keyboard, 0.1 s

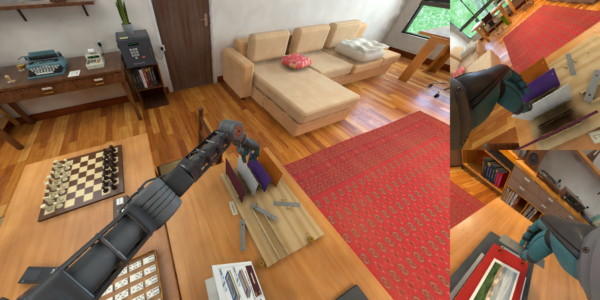R 492 704 -195, -2 100 0, 41 0 -91, 8, tips 16 37 123, 23 59 125, 6 61 125, -10 43 56. L 109 626 494, -7 100 -5, -91 -9 -40, 20, tips 15 -30 125, 24 -64 125, 6 -65 125, -10 -40 66. Base. Camera 818, 0 75 66, 100 0 0

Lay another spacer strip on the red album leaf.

R> d1 f2 w1 i1 x3
